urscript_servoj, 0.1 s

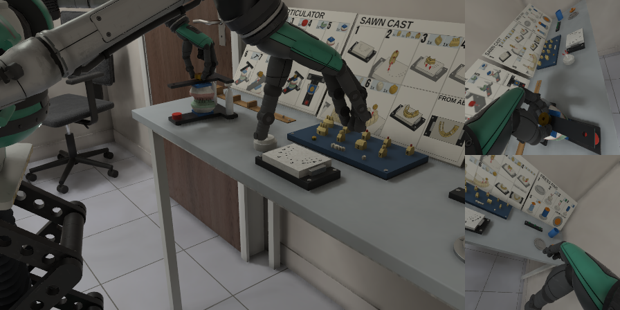R joints 83 87 -53 113 -99 75 -154, 496 -385 227, 1 0 -100, 100 0 1, 96, tips 15 -12 123, 21 106 124, 4 106 125, -13 107 122, -28 104 102. L joints -11 96 20 106 108 -53 -20, 496 364 128, -1 -1 -100, -83 56 0, 20, tips 15 -26 124, 24 -60 125, 6 -61 125, -10 -42 56, -22 -42 51. Torso joints 209. Base. Camera 276 -902 428, 21 89 -39, 97 -25 -5
servoj([1.4542, 1.5158, -0.9311, 1.9654, -1.7358, 1.3162, -2.6845]) # right
rq_move(0) # right
set_thumb([0.015, -0.012, 0.123]) # right
set_index([0.021, 0.106, 0.124]) # right
set_middle([0.004, 0.106, 0.125]) # right
set_ring([-0.013, 0.107, 0.122]) # right
set_little([-0.028, 0.104, 0.102]) # right
servoj([-0.1921, 1.6817, 0.3493, 1.8538, 1.8794, -0.9194, -0.3431]) # left
rq_move(203) # left
set_thumb([0.015, -0.026, 0.124]) # left
set_index([0.024, -0.060, 0.125]) # left
set_middle([0.006, -0.061, 0.125]) # left
set_ring([-0.010, -0.042, 0.056]) # left
set_little([-0.022, -0.042, 0.051]) # left
set_torso([0.209])
set_base([0.000, 0.000, 0.0000])

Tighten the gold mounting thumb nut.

servoj([1.4543, 1.5145, -0.9312, 1.9641, -1.7361, 1.3167, -2.6850]) # right
servoj([-0.4576, 1.8379, 0.5135, 1.6364, 2.3369, -1.0459, -1.0239]) # left
rq_move(243) # left
set_thumb([0.015, -0.040, 0.120]) # left
set_index([0.023, -0.053, 0.123]) # left
set_middle([0.006, -0.054, 0.122]) # left
set_ring([-0.011, -0.042, 0.057]) # left
set_little([-0.022, -0.042, 0.050]) # left
